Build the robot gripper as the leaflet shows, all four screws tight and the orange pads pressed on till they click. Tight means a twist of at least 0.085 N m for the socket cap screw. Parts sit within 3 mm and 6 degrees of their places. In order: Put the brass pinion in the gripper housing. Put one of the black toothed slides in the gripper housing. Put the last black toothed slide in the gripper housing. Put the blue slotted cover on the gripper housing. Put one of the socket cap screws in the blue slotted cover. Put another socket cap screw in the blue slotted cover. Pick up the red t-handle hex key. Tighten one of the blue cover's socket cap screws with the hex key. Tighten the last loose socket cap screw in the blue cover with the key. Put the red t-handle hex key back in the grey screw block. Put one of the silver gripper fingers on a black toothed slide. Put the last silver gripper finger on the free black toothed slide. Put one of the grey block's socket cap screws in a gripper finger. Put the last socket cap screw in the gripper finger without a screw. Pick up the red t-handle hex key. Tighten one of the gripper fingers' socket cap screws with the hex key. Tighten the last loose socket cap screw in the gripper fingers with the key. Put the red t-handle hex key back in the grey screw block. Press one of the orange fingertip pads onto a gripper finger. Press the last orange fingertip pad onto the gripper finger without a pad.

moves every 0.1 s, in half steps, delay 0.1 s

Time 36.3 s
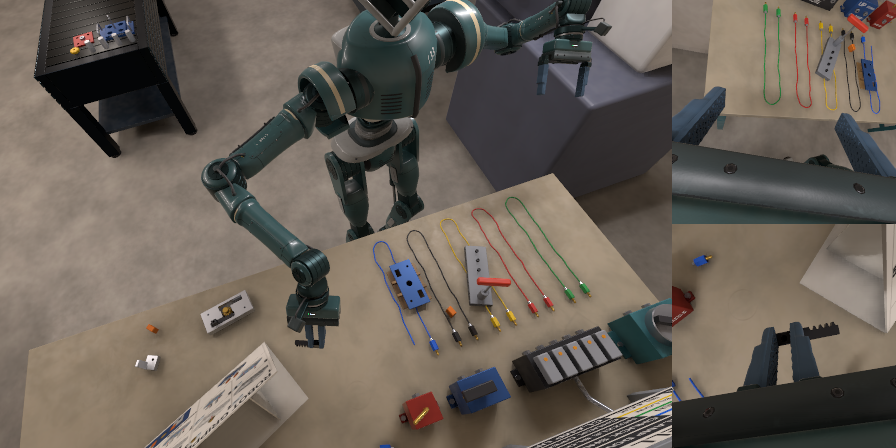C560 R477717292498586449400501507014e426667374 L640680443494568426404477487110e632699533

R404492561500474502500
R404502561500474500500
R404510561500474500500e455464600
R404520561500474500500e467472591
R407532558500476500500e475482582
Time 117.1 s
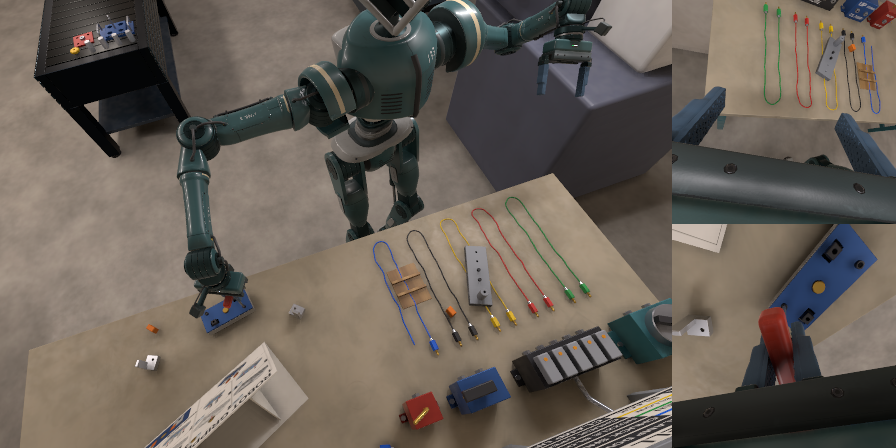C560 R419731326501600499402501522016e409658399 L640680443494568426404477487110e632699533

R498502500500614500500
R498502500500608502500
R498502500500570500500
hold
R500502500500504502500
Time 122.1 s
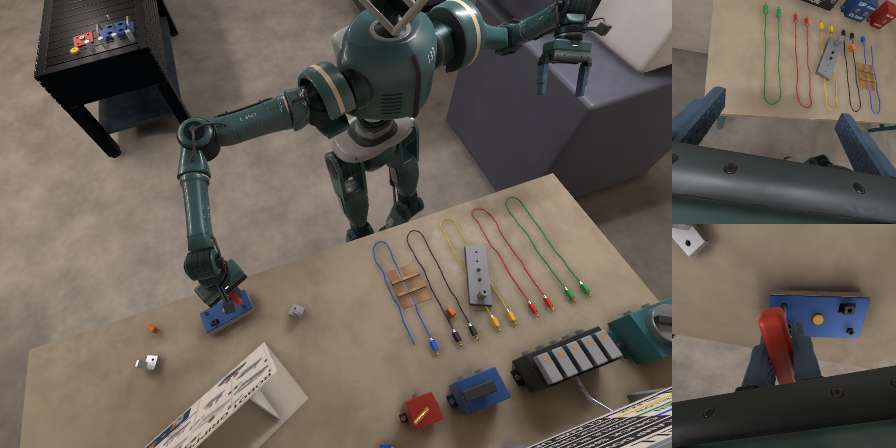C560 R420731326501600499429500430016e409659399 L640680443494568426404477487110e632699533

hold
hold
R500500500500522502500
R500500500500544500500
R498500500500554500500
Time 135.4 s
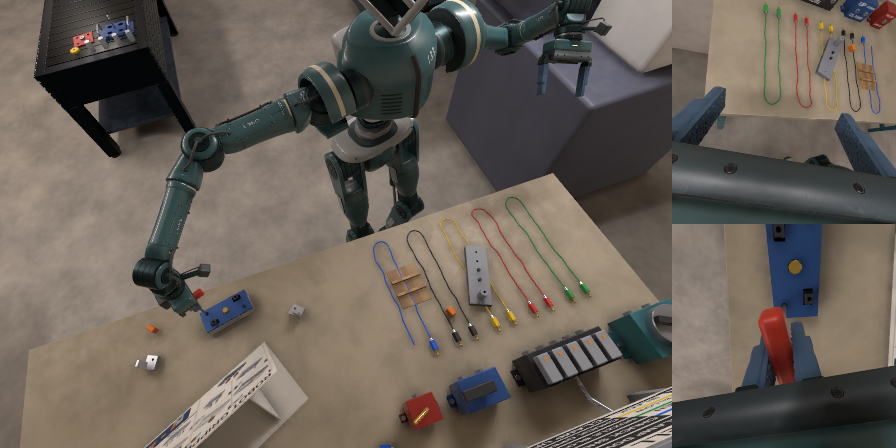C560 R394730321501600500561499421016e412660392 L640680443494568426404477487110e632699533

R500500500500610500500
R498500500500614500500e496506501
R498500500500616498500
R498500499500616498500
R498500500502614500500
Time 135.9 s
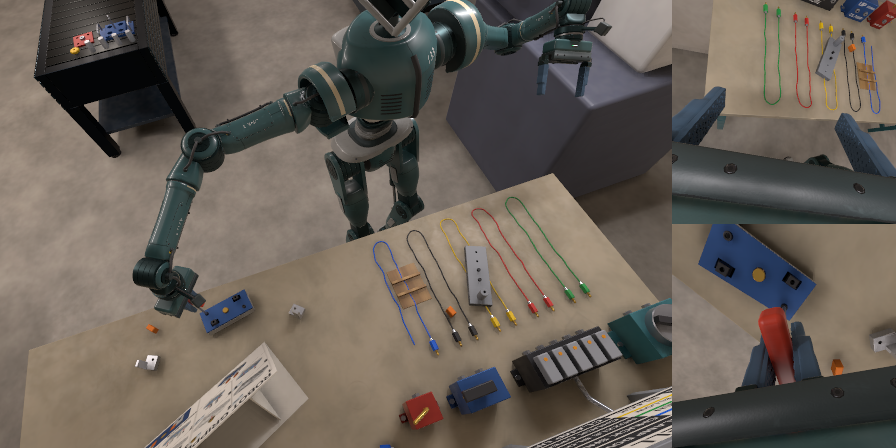C560 R394731321502600499467499406016e412661392 L640680443494568426404477487110e632699533

R500500498502616500500
R500500500502616500500
R500500500500616500500
R498500500500616500500
R498500500502614500500
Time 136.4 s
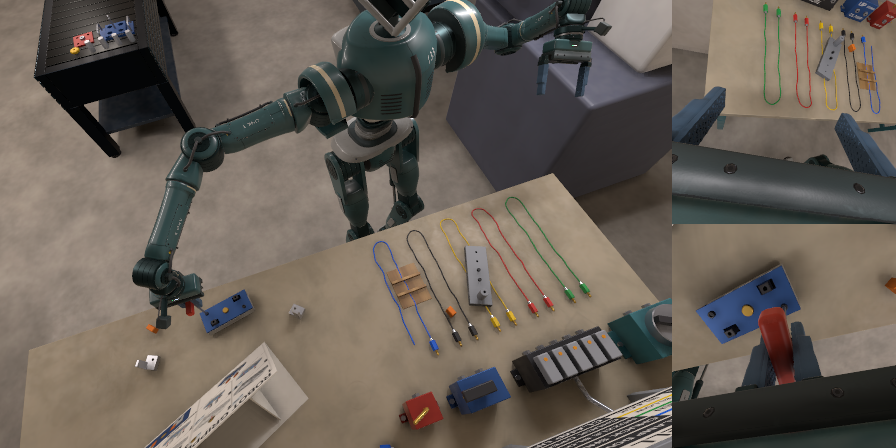C560 R393731320501600499402501480016e412660392 L640680443494568426404477487110e632699533

R498500500502614500500
R500500500502616500500e500502498
R500500500500616500500
R500500500502616500500
R500500500502616500500
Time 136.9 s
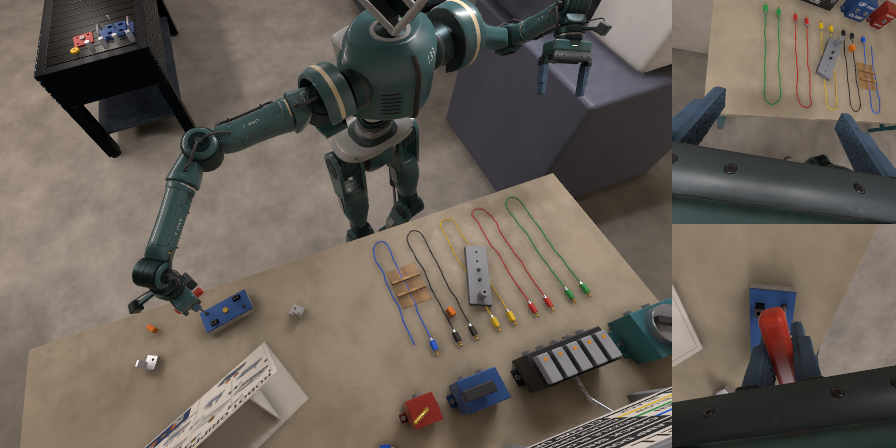C560 R393731320501600499433502574016e412660392 L640680443494568426404477487110e632699533

R500500500502614500500
R500500502500614500500e497502503
R500500500500616500500
R500500500500616500500
R500500500501616498500
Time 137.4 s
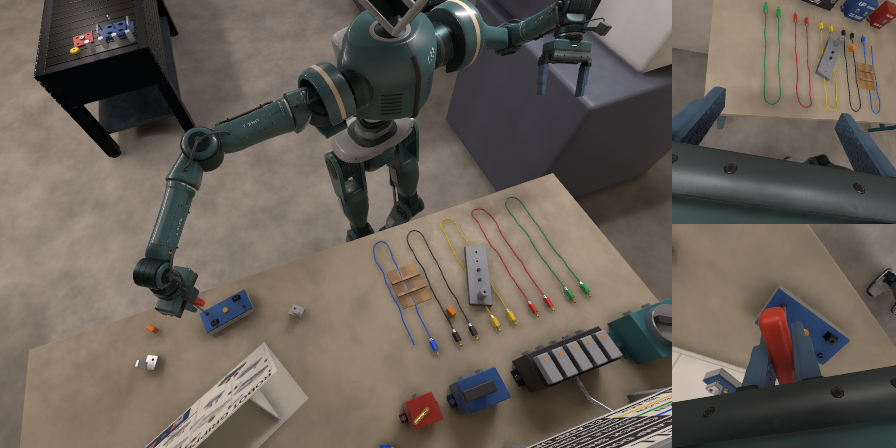C560 R393731321501600499519501598016e412659392 L640680443494568426404477487110e632699533

R500500500500616498500
R500500500500616500500
R500500500500616500500
R500500500500608498500
R500500500500570498500e497506503
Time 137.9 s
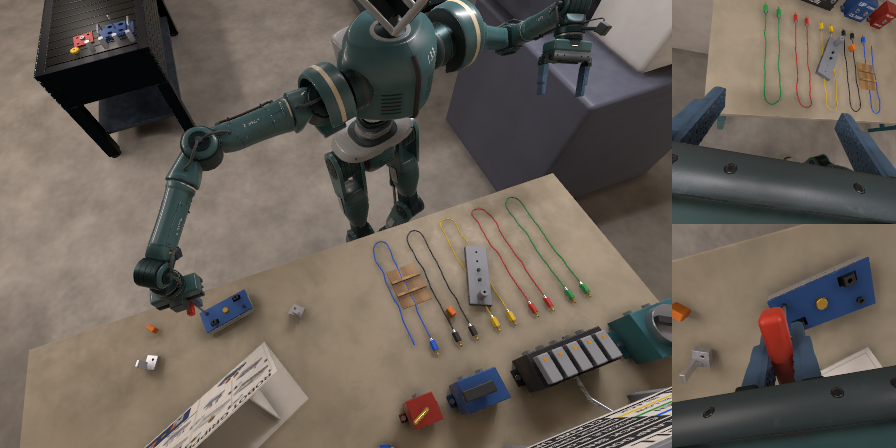C560 R393731321501600499597499523016e413659392 L640680443494568426404477487110e632699533

R500500500500528500500
hold
hold
R498494500500492500500
R498488500500478500500
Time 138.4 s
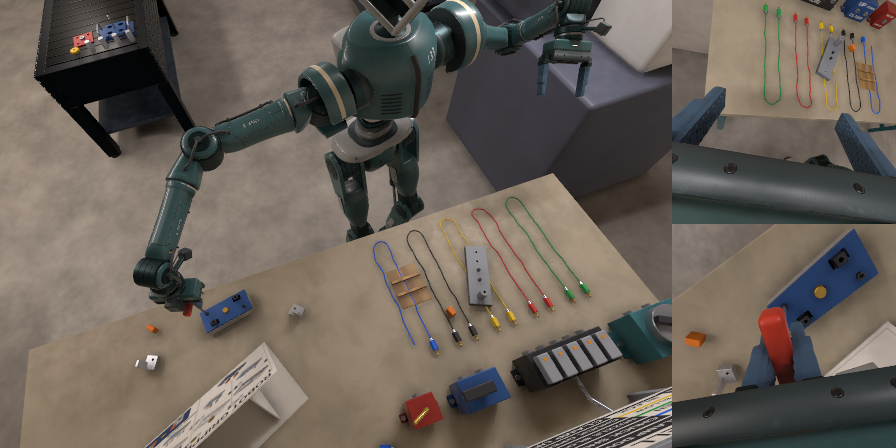C560 R393731321501600499600499503016e412659392 L640680443494568426404477487110e632699533

R498486500500444500500
R500494500498410500500
R500500500499390502500
R500500500500386502500
R500500500500386502500
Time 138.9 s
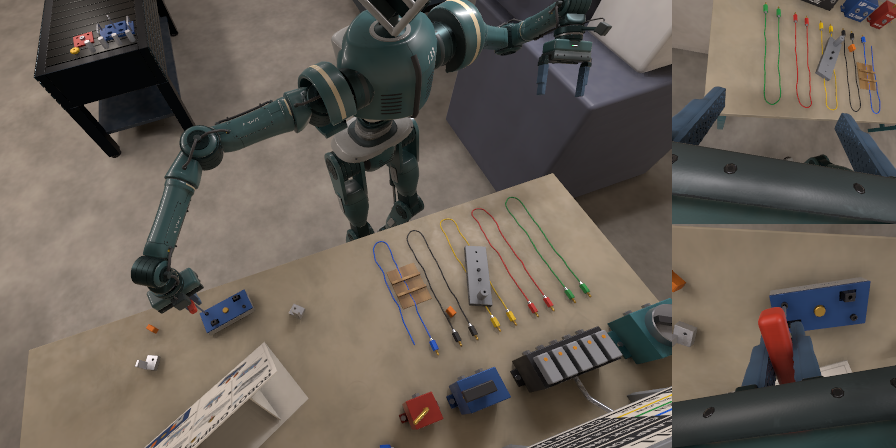C560 R393729321501600499576500565016e412659393 L640680443494568426404477487110e632699533

R500500500500386500500
R500500500498388500500
R500500500498386500500
R500500500499386502500
R500500498499386502500e498508499
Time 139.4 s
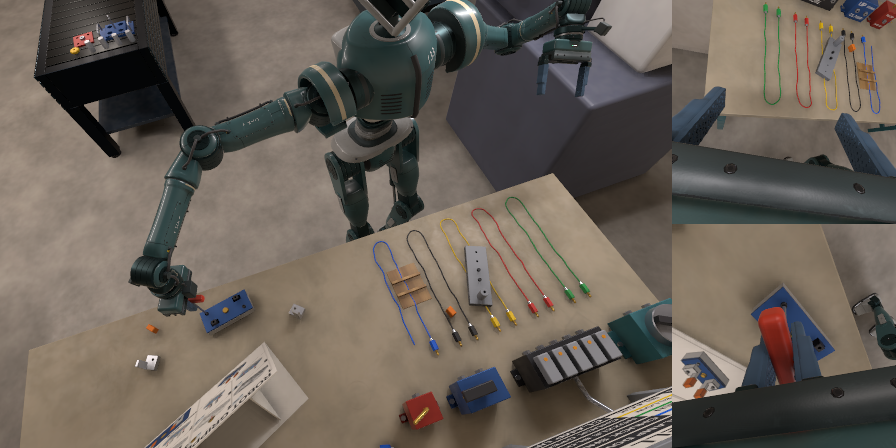C560 R393729321501600499484501599016e412659392 L640680443494568426404477487110e632699533

R500500500500386502500
R500500500500386500500
R500500500500386500500
R501500498498388500500
R502500500499388502500
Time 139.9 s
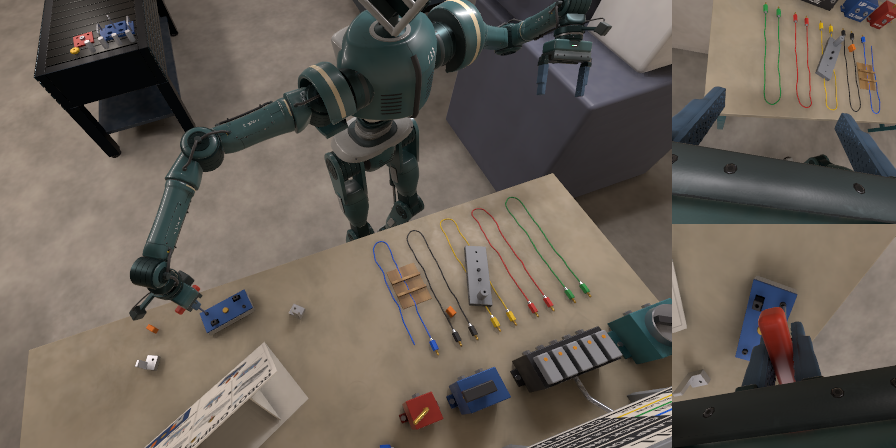C560 R393729321501600500407501538016e412660392 L640680443494568426404477487110e632699533

R500500500499386502500
R500498500500384500500
R500498500500386500500
R500500500498386500500e497506503
R500500500498386500500
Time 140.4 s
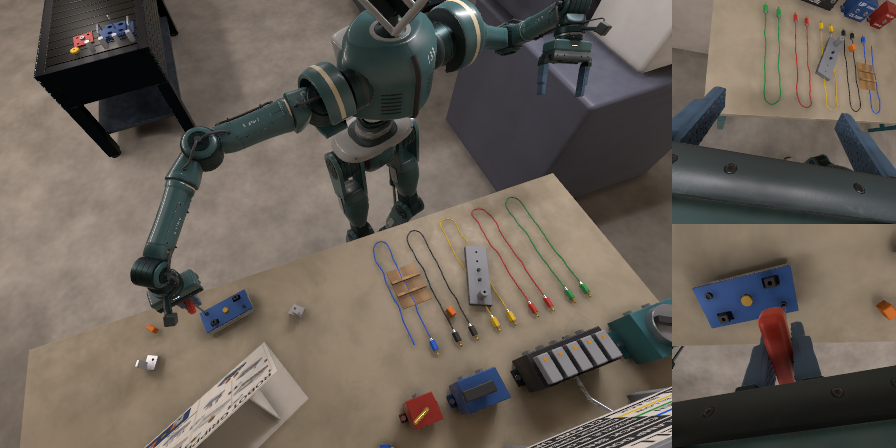C560 R393729320501600499420501440016e412659392 L640680443494568426404477487110e632699533

R500500502500386502500
R500500502500386502500
R500500500500386502500
R500500500498388500500
R500500500498386500500
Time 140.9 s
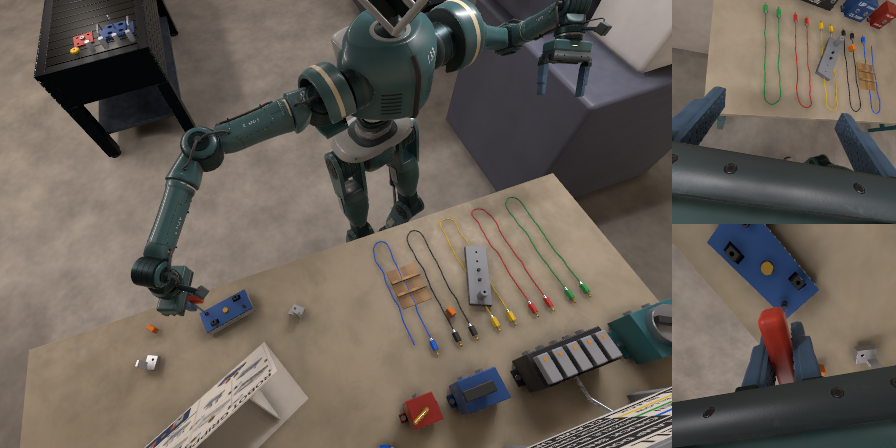C560 R393729321501600500509499400016e412660392 L640680443494568426404477487110e632699533

R500500500500392500500
R500504500500430502500
R500508500
R500508500500496500500
R500504500500508498500
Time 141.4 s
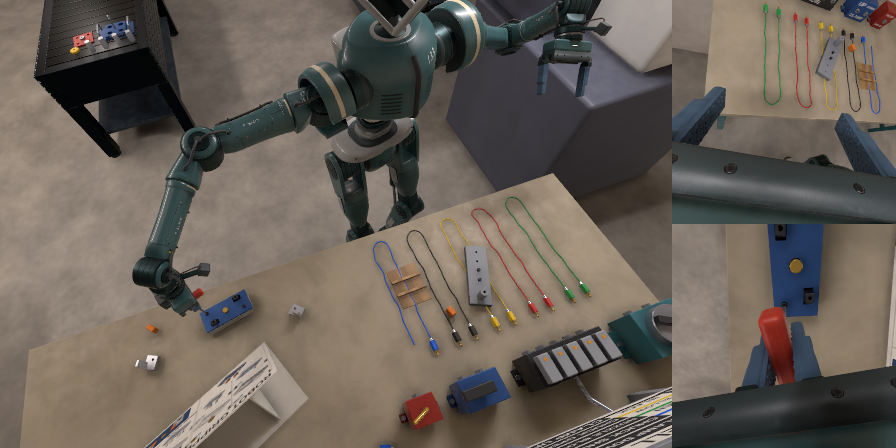C560 R393730321501600499565499424016e412660392 L640680443494568426404477487110e632699533

R502504500500546500500
R500502500500588500500e497504503
R498502500502610500500
R498500500500616498500
R498502500500616500500
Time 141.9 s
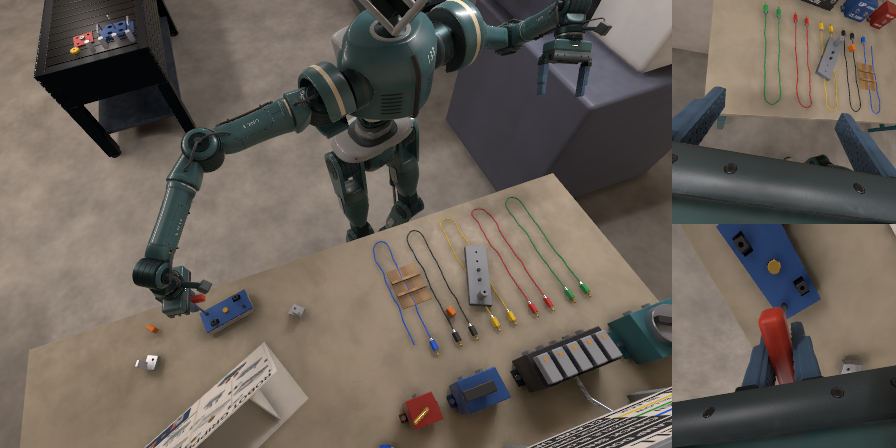C560 R394731320502600499508499400016e412660392 L640680443494568426404477487110e632699533

R498500500502616500500
R498500499502614500500
R498500500502616500500
R498500500502616500500
R498500500502616500500e499504502
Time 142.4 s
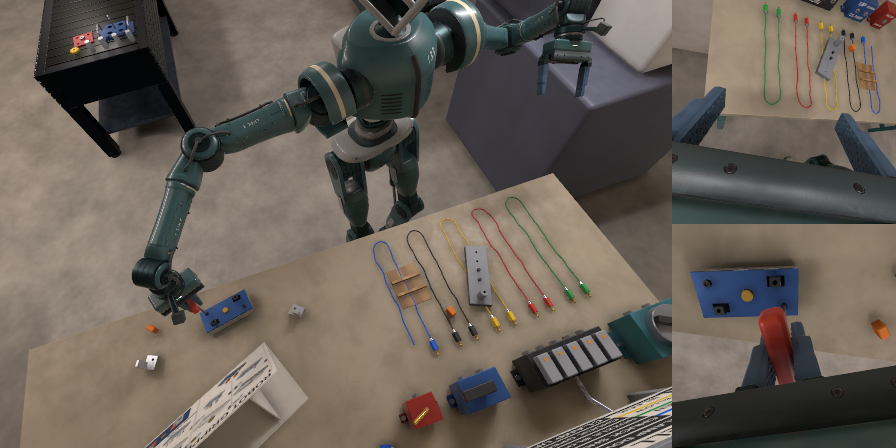C560 R393731320502600499418501442016e413660392 L640680443494568426404477487110e632699533

R498500500502616501500
R500500500502614501500
R498500500500616500500
R498500500500616500500
R498500500502616500500
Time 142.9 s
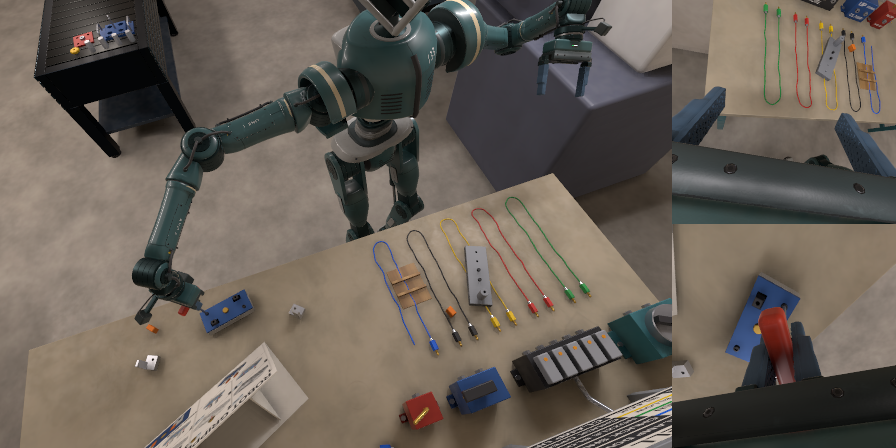C560 R393731320502600499409502541016e412660392 L640680443494568426404477487110e632699533

R498500500502616500500
R500500500502614500500
R500500500502614500500e499506502
R500500500502616500500
R500500500500616500500
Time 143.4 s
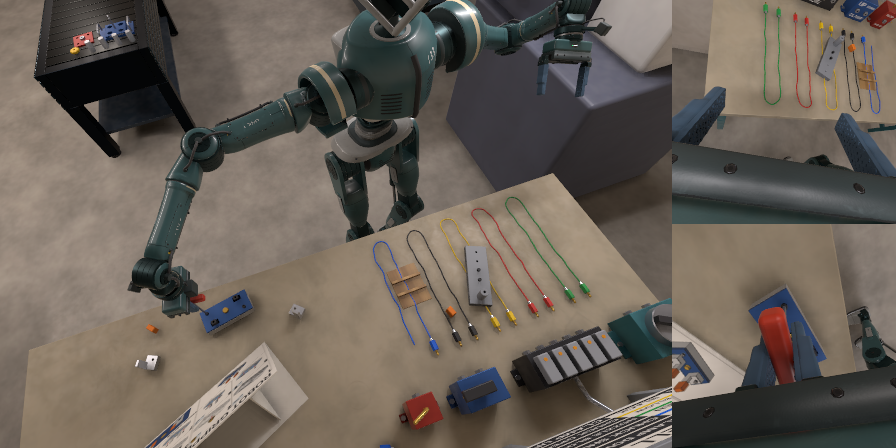C560 R393731321502600499489501599016e413660392 L640680443494568426404477487110e632699533

R500502502500616500500
R500502500500616500500
R500500500502616500500
R500500500501616498500
R500500500500616498500
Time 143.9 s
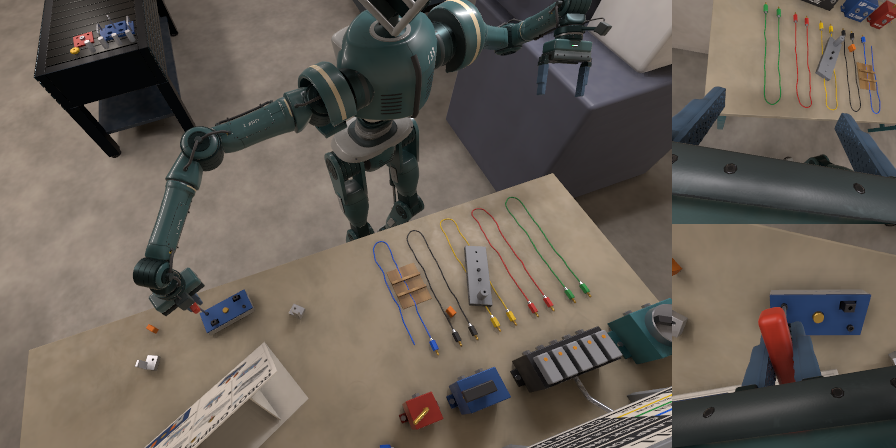C560 R393731321501600499580500560016e413659392 L640680443494568426404477487110e632699533

R500500500500608500500
R500500500500568500500
R498500500500528500500
hold
hold
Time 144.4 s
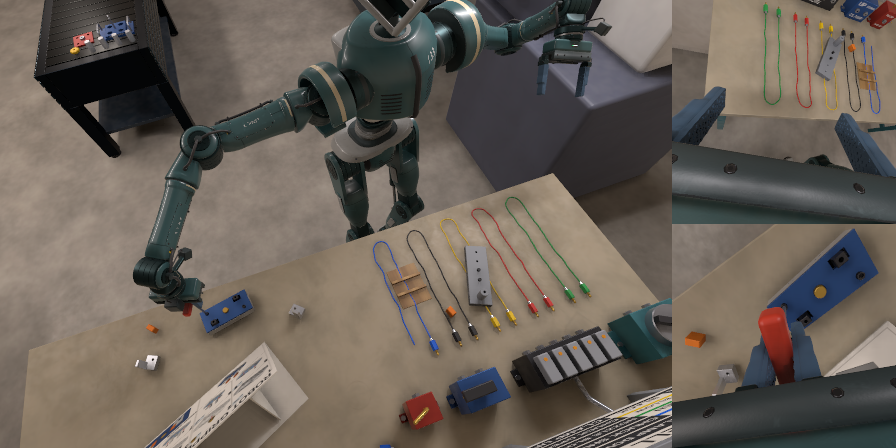C560 R393731321501600499600499502016e413658392 L640680443494568426404477487110e632699533

R500494500500492502500
R500488500500478502500
R500488500500442500500e497506505
R500496500500408500500
R500500498500390500500
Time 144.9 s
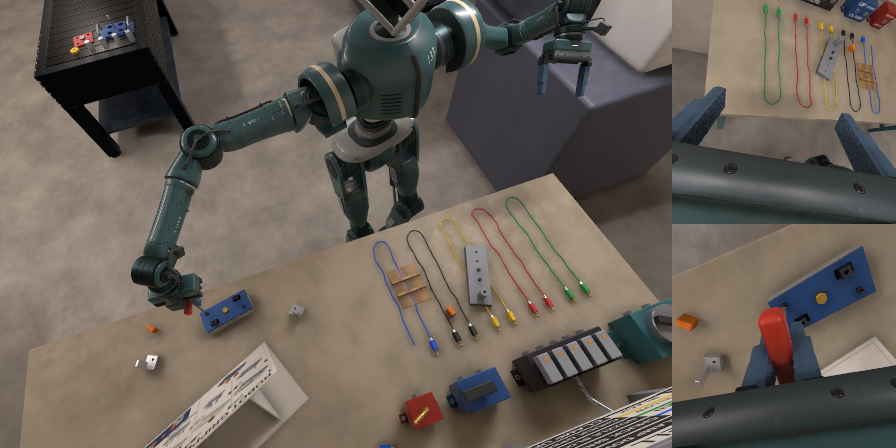C560 R393729321501600499595499530016e412658392 L640680443494568426404477487110e632699533

R500500500500386502500
R500500500499386502500
R500500500498388500500
R500500500500386500500
R500500498500386502500
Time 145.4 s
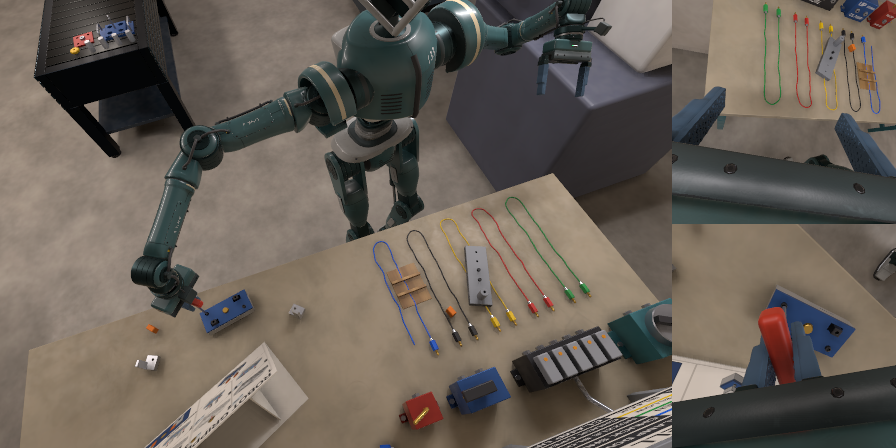C560 R393729321501600499525500597016e412659392 L640680443494568426404477487110e632699533

R500500500499386502500
R500500500498386500500e497506503
R500500500498386500500
R501500498500386500500
R500500500500386502500
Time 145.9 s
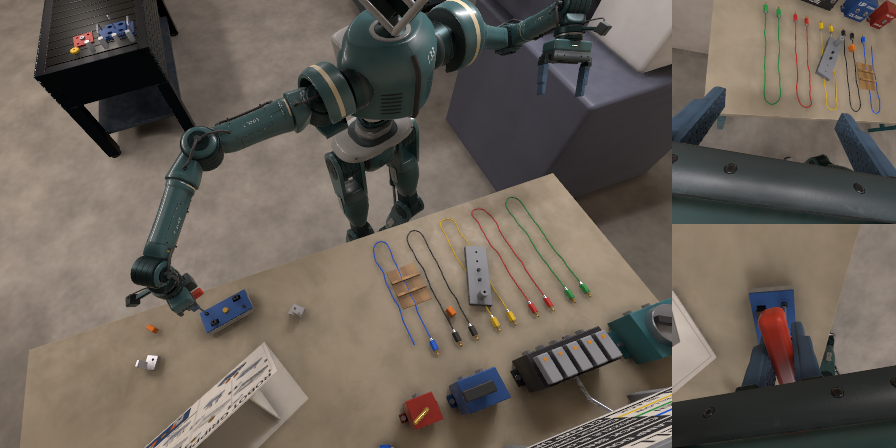C560 R393729321501600499438502579016e412660392 L640680443494568426404477487110e632699533

R500498500499386502500
R500498500498386500500
R500500500500386500500
R502500500500386500500
R502500500499384502500
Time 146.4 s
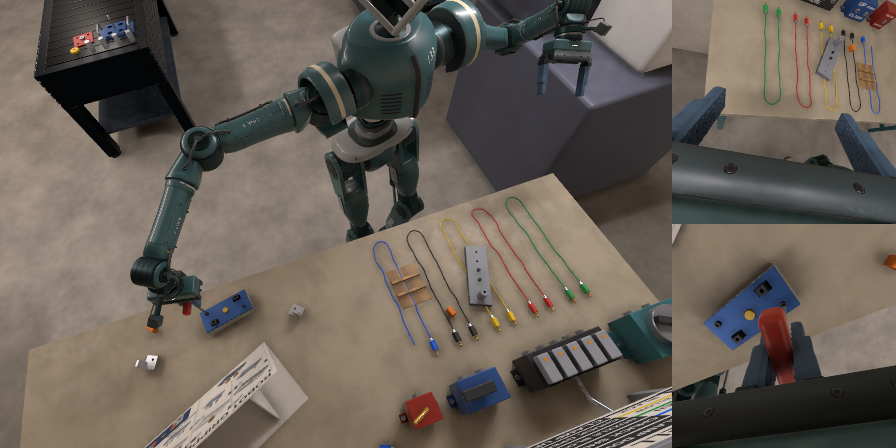C560 R393729321501600499403501478016e412659392 L640680443494568426404477487110e632699533

R500500502499386502500e495506505
R500500502500388500500
R500500500500386500500
R500500500500386500500
R500500500499386502500
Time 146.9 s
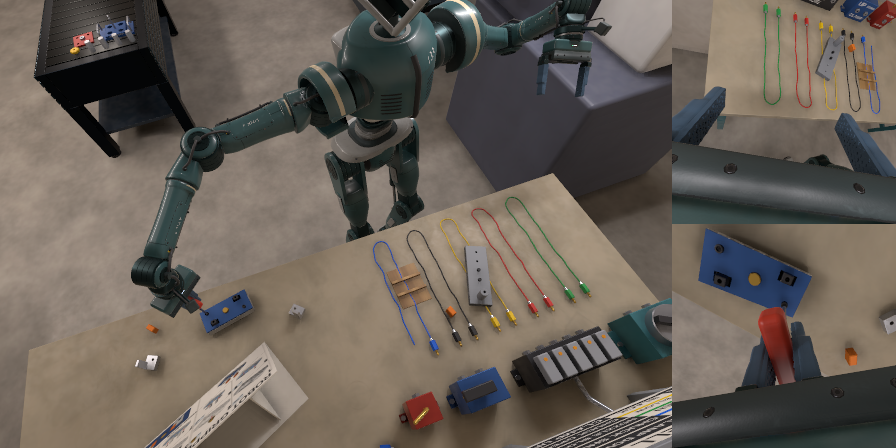C560 R393729321501600499469500405016e412660393 L640680443494568426404477487110e632699533

R500500500499386502500
R500500500500384502500
R500500500500392500500
R500504500500432500500
R498508500500474500500
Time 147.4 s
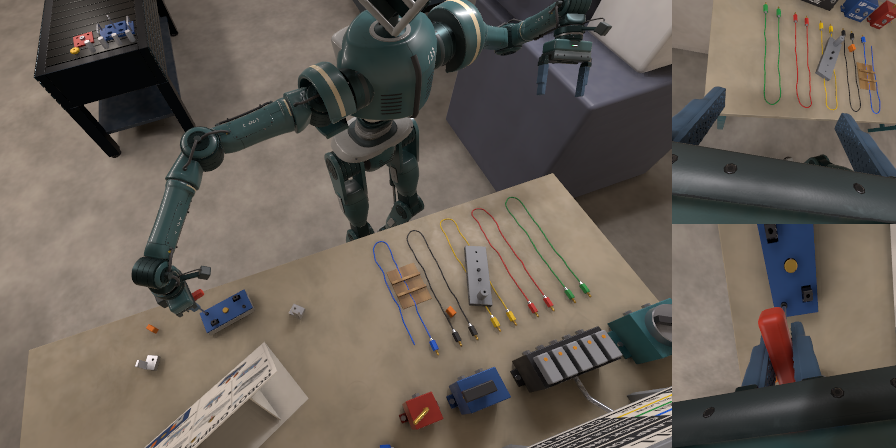C560 R394729321501600499561499421016e412660392 L640680443494568426404477487110e632699533

R500508500
R500506500500506500500
R502502500500546500500
R500500500500588500500
R500500500500612500500e497504503
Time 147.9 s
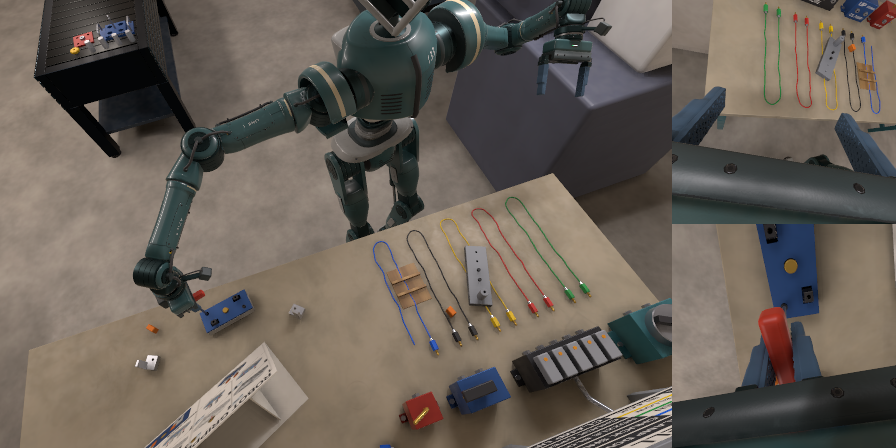C560 R394731321501600499547499412016e412660392 L640680443494568426404477487110e632699533

R498500500500616498500
R498500500501616498500
R498500500502614500500
R500502500502616500500
R500502500500614500500
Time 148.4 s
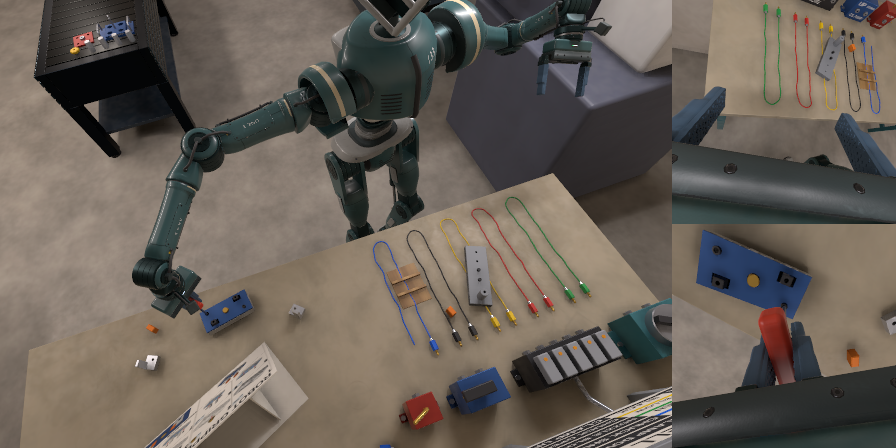C560 R393731321501600499449500414016e412660392 L640680443494568426404477487110e632699533

R498502500502614500500
R498502500502616500500
R498502500502616500500
R498502500502616500500e499506502
R498502500502616500500
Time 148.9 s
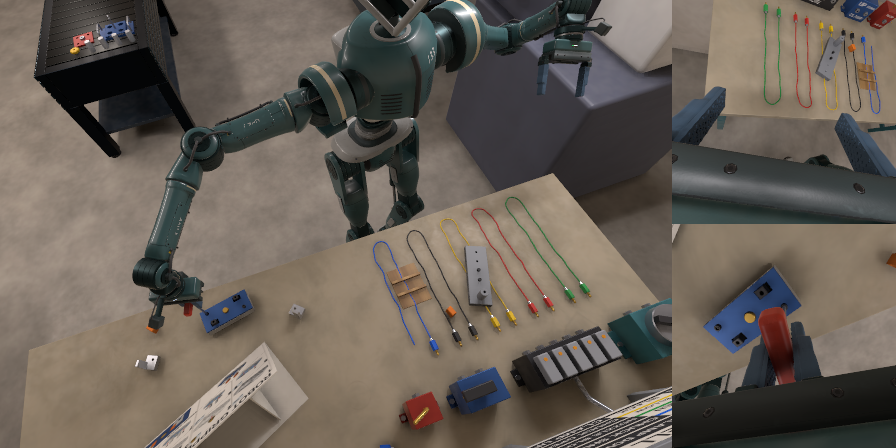C560 R393731320501600499400501500016e413659392 L640680443494568426404477487110e632699533

R500500500502616500500
R500500500502616500500
R500500502502616500500
R499500502502616500500
R500500500502614500500
